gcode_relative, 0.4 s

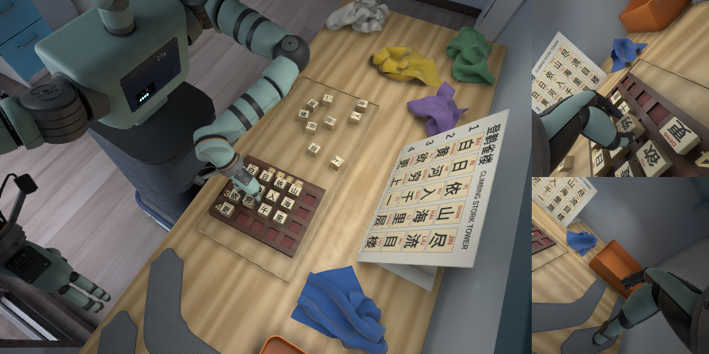R 418 -425 1084, 0 0 -100, 100 -1 0, 81, tips 13 -10 103, 18 89 104, 3 90 105. L 468 -70 824, 0 1 -100, -99 -11 0, 14, tips 13 -21 104, 13 -58 105, 5 -37 54. Base. Camera 710 -331 1580, -28 39 -87, 82 57 -1

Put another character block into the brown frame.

T1 G91 G1 X0.1 Y0.0 Z0.0
T2 G91 G1 X0.4 Y-1.2 Z-3.4 A-0.4 B0.2 C0.2 S0.0
